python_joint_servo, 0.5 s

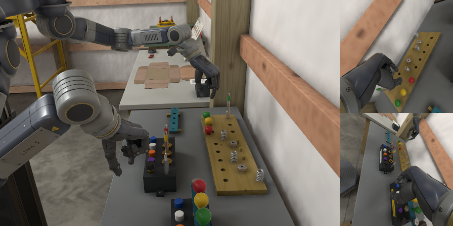R joints 85 48 -62 111 85 -101 -46, 363 -293 213, 0 0 -100, 47 88 0, 17, tips 15 24 124, 15 69 125, 7 43 74, -10 40 66, -21 39 59. L joints 45 70 -78 83 67 -60 2, 592 167 184, 1 -2 -100, -85 52 -2, 11, tips 15 -29 124, 15 -65 126, 6 -44 74, -10 -41 66, -22 -39 60. Torso joints 677. Base. Camera 482 -848 598, -2 90 -43, 100 1 -4
right.servo_j([1.490, 0.839, -1.078, 1.936, 1.478, -1.767, -0.810])
right.gripper.move(0.017)
right.move_thumb(0.015, 0.024, 0.124)
right.move_index(0.015, 0.069, 0.125)
right.move_middle(0.007, 0.043, 0.074)
right.move_ring(-0.010, 0.040, 0.066)
right.move_little(-0.021, 0.039, 0.059)
left.servo_j([0.794, 1.214, -1.367, 1.447, 1.169, -1.049, 0.043])
left.gripper.move(0.011)
left.move_thumb(0.015, -0.029, 0.124)
left.move_index(0.015, -0.065, 0.126)
left.move_middle(0.006, -0.044, 0.074)
left.move_ring(-0.010, -0.041, 0.066)
left.move_little(-0.022, -0.039, 0.060)
torso.move(0.677)
base.move(0.000, 0.000, 0.000)

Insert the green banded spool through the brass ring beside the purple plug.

right.servo_j([1.489, 0.840, -1.077, 1.937, 1.480, -1.768, -0.809])
right.move_thumb(0.016, 0.024, 0.124)
left.servo_j([0.721, 1.272, -1.259, 1.013, 1.301, -1.023, -0.242])
left.move_thumb(0.015, -0.029, 0.125)
left.move_little(-0.021, -0.038, 0.060)
